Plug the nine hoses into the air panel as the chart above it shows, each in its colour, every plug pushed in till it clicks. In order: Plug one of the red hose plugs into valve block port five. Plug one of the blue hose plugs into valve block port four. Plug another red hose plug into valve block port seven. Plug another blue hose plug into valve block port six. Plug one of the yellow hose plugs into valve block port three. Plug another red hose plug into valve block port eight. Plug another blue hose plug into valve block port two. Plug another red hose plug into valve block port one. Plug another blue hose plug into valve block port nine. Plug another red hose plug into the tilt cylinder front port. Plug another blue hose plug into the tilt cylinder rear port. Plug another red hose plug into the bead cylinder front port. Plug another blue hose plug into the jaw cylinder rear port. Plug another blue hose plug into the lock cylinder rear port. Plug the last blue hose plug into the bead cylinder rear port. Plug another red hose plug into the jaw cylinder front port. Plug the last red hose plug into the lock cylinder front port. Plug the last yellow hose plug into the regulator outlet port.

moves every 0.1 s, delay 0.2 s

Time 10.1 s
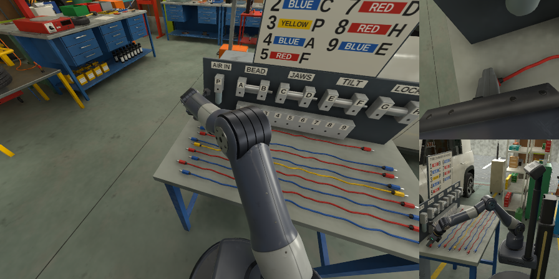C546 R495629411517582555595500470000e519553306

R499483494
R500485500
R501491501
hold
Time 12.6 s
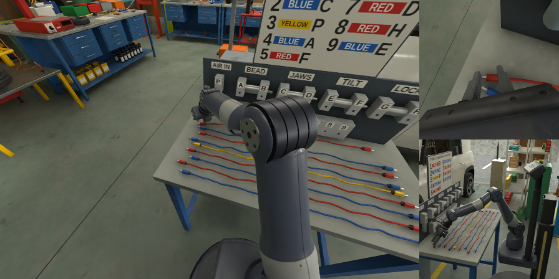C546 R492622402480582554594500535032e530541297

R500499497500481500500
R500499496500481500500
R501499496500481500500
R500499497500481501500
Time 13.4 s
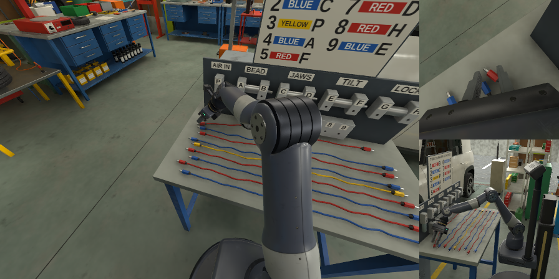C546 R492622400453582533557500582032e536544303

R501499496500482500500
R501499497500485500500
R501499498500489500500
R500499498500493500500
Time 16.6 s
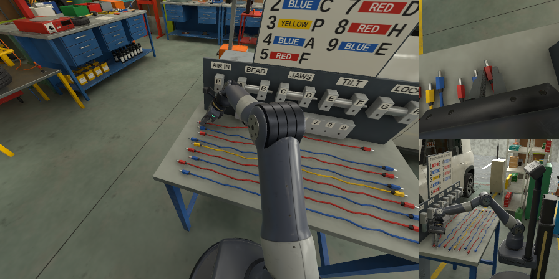C546 R493627400444582513523500597015e538554313

R503464491500509500500
R505468490500514500500
R507478491500517500500
R509482492500518500500
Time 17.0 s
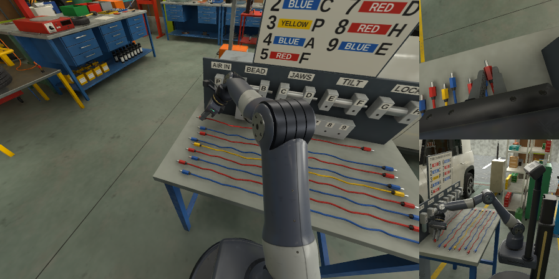C546 R493616398445582517530500595015e538548307

R509483493500518500500
R509483492500518500500
R509483492500518500500
R509482492500518500500
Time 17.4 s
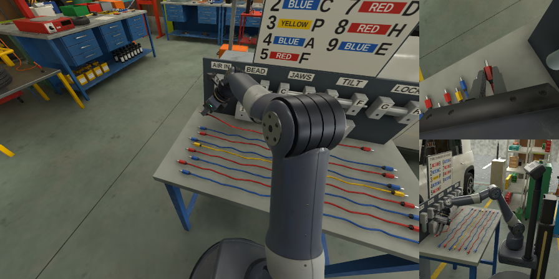C546 R497607395451582531554501584015e539539296

R509483492500518499500
R509484492500519499500
R509484493500519500500
R510482493501519500500
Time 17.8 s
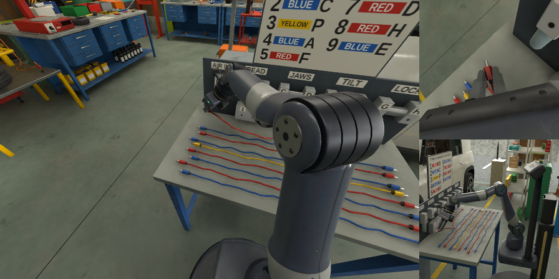C546 R500600392462582543575500566015e540533286

R509483492500518500500
R509483492500518500500
R510484492500519500500
R509484492500519500500
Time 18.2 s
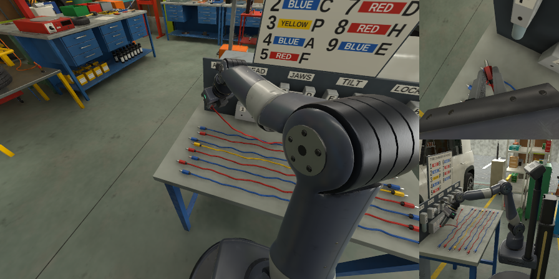C546 R504593389475582552590500543015e540530278

R510484492500518500500
R511484492500518500500
R515485492500519500500
R522489491500519500500
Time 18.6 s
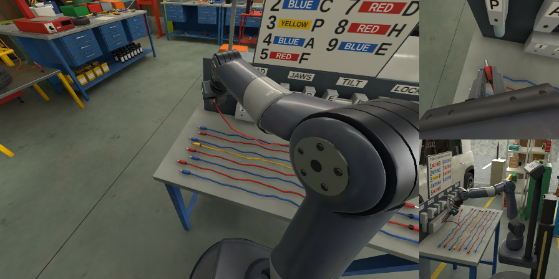C546 R508586386490582557599500516015e539528273

R530492490500518500500
R541498489499516500500
R549505489499513500500
R554510490500510500500
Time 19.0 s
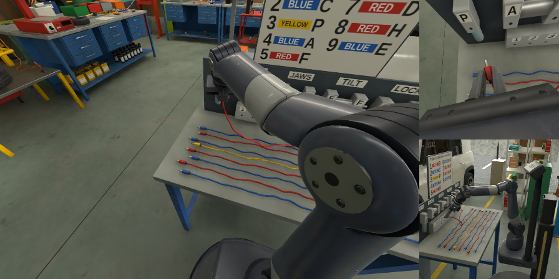C546 R515582383504582558600500492015e540527269

R553514492500507499500
R551516493500504499500
R550516493500503500500
R551516492499503500500
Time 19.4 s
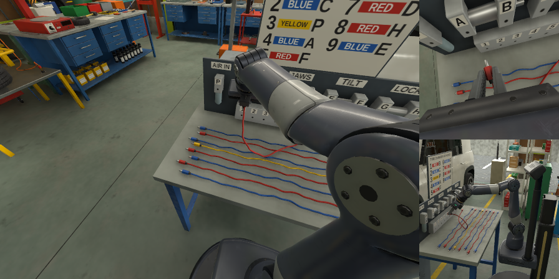C546 R539586378515582555596500473016e545525264

R551517493
R550517493500502500500
R549518494500503500500
R546520496
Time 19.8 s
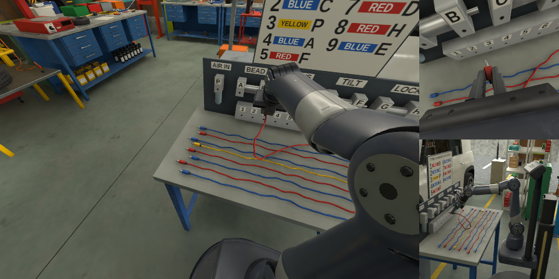C546 R561593375517582554595500470016e548525262

R542524499500502500500
R533527504
R525530508500501499500
R518531511500501499500
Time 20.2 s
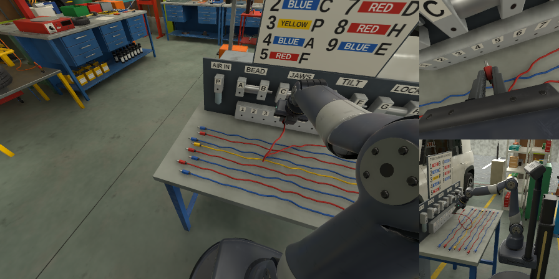C546 R581602374519582553594501466016e552526265

R511528512
R506521510
R503514506
R501506502
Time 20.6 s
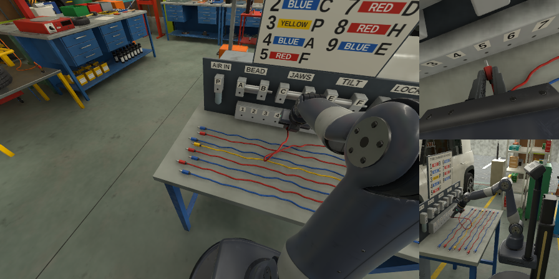C546 R589616378520583553594500465016e556529275

R500502500
hold
hold
hold
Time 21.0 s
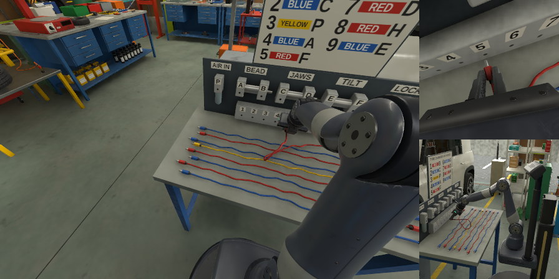C546 R590620380520582553594500465015e557530278

hold
hold
hold
hold
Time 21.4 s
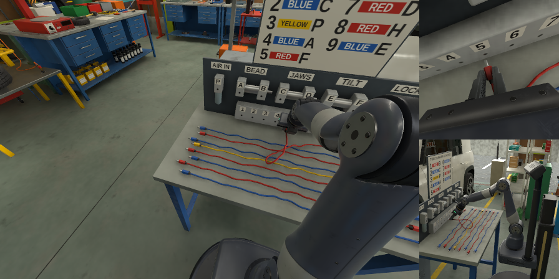C546 R590620380520582553594500465015e557530278

R503498501
R506498503501500500500
R505499504
R503499505
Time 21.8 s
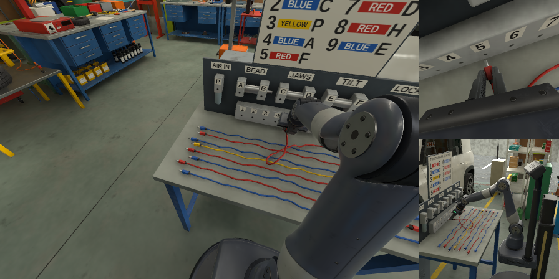C546 R590619380520582553594500465015e558530279

R502499507
R502499508
R503499508
R504499510
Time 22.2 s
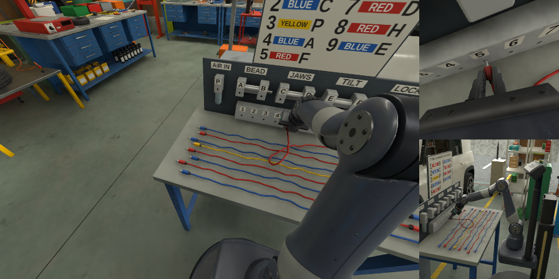C546 R592619383520582554594500465015e558531281

R504499510
R504499511
hold
hold
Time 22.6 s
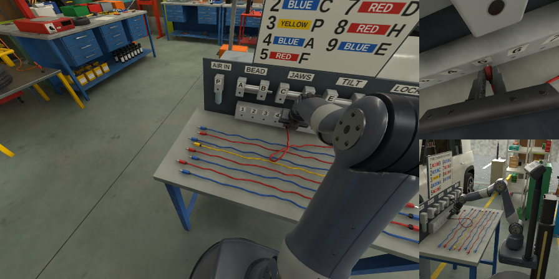C546 R593619386519583553594500465015e559532284

R502499502
R500499499
R500499498
hold
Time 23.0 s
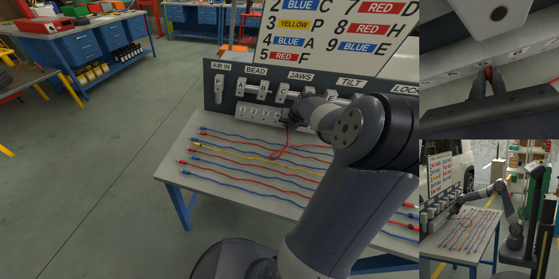C546 R593619386519583553594500465015e559532284

hold
R500499498500500500515
R500499498500500500511
hold
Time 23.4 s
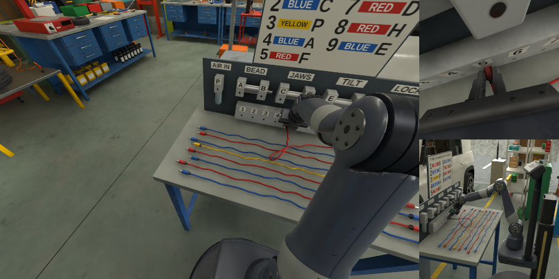C546 R593619386520582554594500465015e559532283

hold
hold
R499494496
R498487490
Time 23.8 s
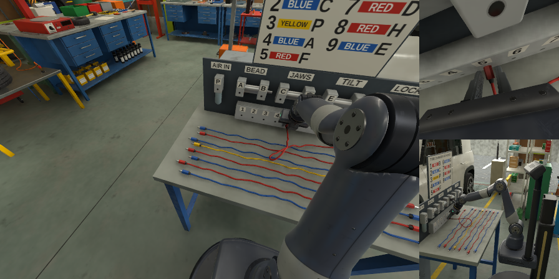C546 R593619386520582554594500465026e559532283

R498476480500502500500
R500467470500505500500
R511472468500510500500
R525485472500515500500
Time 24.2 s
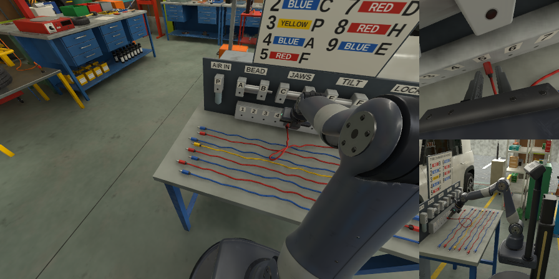C546 R592614381520582553593500464026e557530277

R534496478500519500500
R536500481500519500500
R536502482500519500500
R536502482500519499500
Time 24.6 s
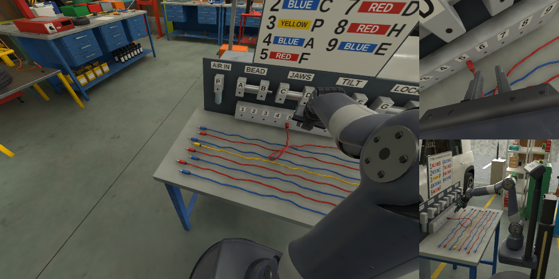C546 R601606370531582548584501446026e556527268

R537501482500520499500
R537501482500520500500
R536502482499519500500
R535502482499519499500
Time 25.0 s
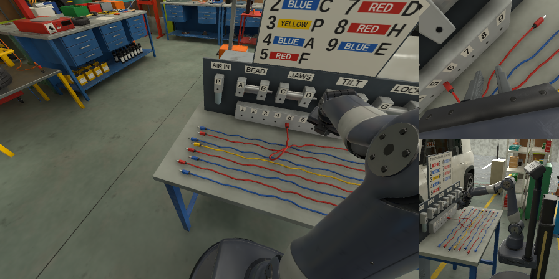C546 R617607362543582538565501424026e558527269

R535501482500519499500
R536501481500519500500
R535501482500519500500
R535502482500519499500
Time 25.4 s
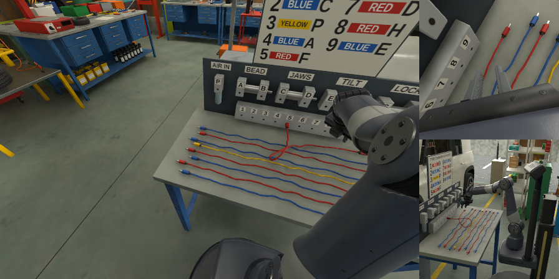C546 R632608354552582523541500409026e563529273

R535502482500519499500
R535501482500519500500
R535501482500519500500
R536502482500519499500
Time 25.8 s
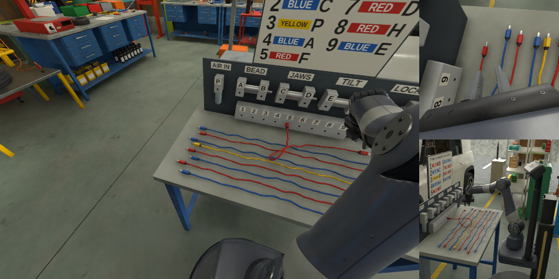C546 R648609347557582507513500401026e569532277

R535506482500518499500
R535509481500517500500
R533516483500514500500
R528523486500510500500
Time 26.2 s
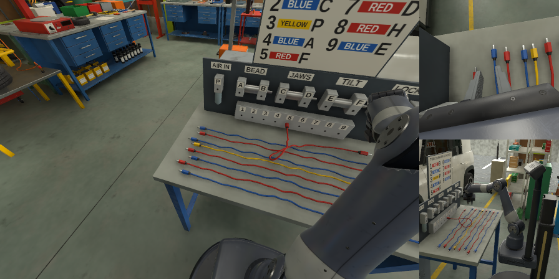C546 R662610340557582493488500401026e578537283

R519522491500505499500
R511517494
R504509497
hold
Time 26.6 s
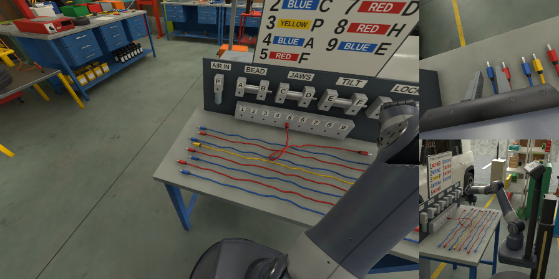C546 R675618333554582483470500405026e588544287

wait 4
R499499500
hold
hold
R499503500
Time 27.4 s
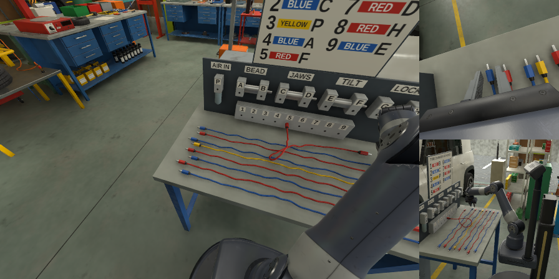C546 R677622333555582482469500405026e588544287

R498508502500499500500
R498513502
R499514501
R500512500
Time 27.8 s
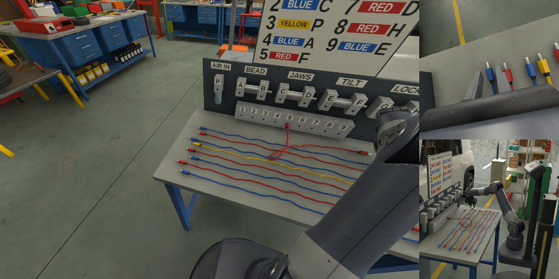C546 R676624333555582483470500405026e589545288

R499509500
hold
hold
R500499499
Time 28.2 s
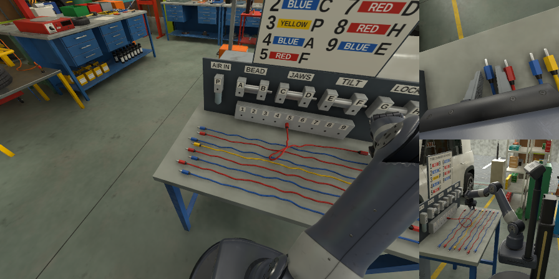C546 R676629334555582483470500405026e590546289

R500499499500500500473
hold
hold
hold
hold
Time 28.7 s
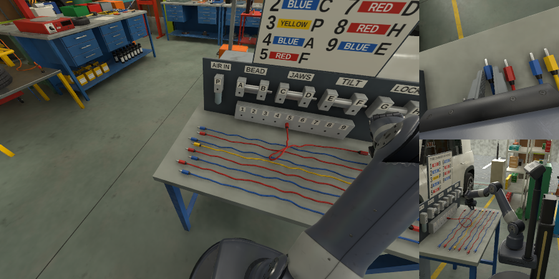C546 R676629334555582483470500405018e590546289

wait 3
R500492500
R499482500500499500500
R496470500500495500500
R493463500500491500500
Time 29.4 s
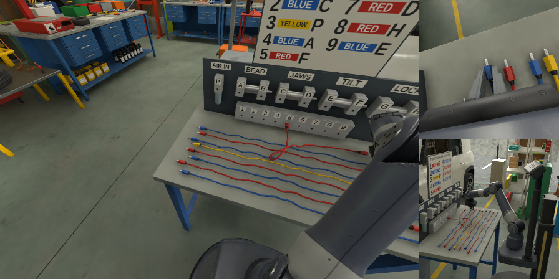C546 R676628334555582483470500405015e590546289

R490467500500486500500
R489477500500483501500
R488481501500482501500
R488481501500482500500
